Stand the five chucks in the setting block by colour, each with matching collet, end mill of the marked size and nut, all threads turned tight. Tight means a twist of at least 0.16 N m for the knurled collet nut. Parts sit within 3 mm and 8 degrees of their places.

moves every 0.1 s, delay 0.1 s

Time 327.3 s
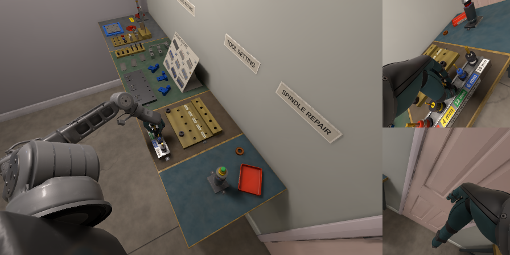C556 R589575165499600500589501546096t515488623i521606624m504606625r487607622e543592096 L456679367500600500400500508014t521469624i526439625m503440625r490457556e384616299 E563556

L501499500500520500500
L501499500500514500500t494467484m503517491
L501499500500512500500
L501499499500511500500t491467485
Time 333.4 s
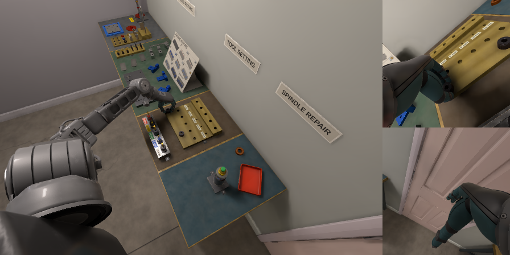C556 R589575165499600500589501546096t515488623i521606624m504606625r487607622e543592096 L467688406500600500406500465022t515474625i524437626m506437626r490459565e406623321 E563556

Lt500495499i499504499m500502499
L499497499500499501500t501489497i499506498m500503498r500500499
L498489498500497501500t501483495i499508497m500505497r500500497
L495479497500493500500t501483495i499508497m500507497
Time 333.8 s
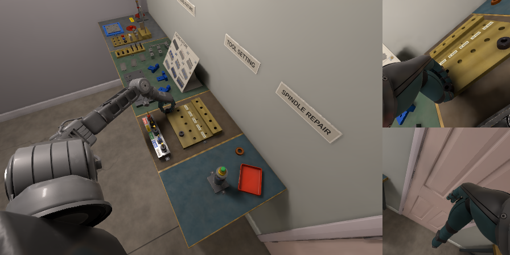C556 R589575165499600500589501546096t515488623i521606624m504606625r487607622e543592096 L466686406500600500407500463019t515472624i524438626m506438625r490459564e404622320 E563556

L490473494500487500500i498509497r500500497
L486473490500482500500r500500497
L484475488500481500500
L483477488500481500500r500500497
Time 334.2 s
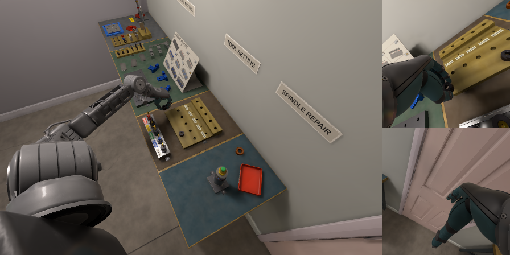C556 R589575165499600500589501546096t515488623i521606624m504606625r487607622e543592096 L461676402500600500417500444019t515472624i524438625m507438625r490459560e396621313 E563556

L483478488500481500500e482498478
L483479488500480500500r500499497
L482479488500480500500
L480482487500481500500
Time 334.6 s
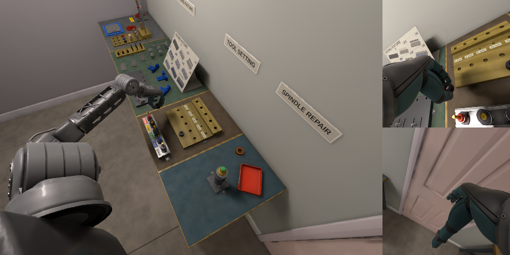C556 R589575165499600500589501546096t515488623i521606624m504606625r487607622e543592096 L454667397500600500435500424019t515472624i524438625m507438625r490458557e390621304 E563556

L477488484500481500500r500499499
L476496484500483500500
L479502485500486500500
L486504490500491500500
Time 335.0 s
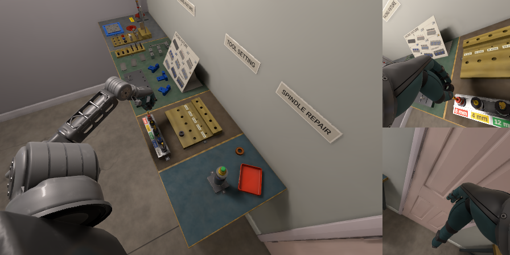C556 R589575165499600500589501546096t515488623i521606624m504606625r487607622e543592096 L445664391500600501455500411019t515472624i524438625m507438625r490457556e387623293 E563556

hold
L499501499499499500500
hold
hold
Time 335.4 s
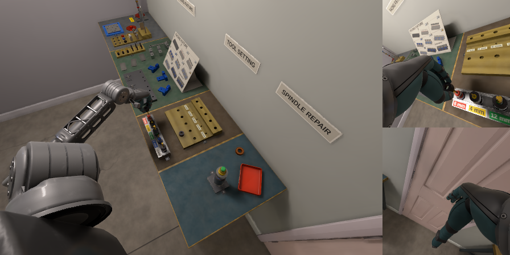C556 R589575165499600500589501546096t515488623i521606624m504606625r487607622e543592096 L444665390500600500459500409019t515472624i524438625m507438625r490457556e387624291 E563556

hold
L501501501
L501502501
L501504501
L500505500
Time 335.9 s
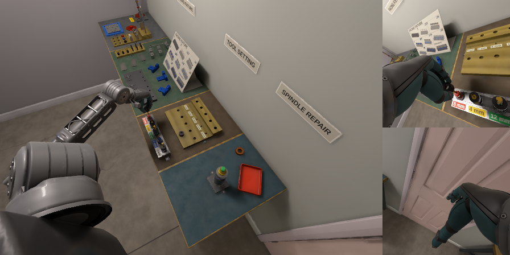C556 R589575165499600500589501546096t515488623i521606624m504606625r487607622e543592096 L444665390500600500458500409019t515472624i524438625m507438625r490457556e387624291 E563556

L500506500
L500506500
L500506500
L500506500
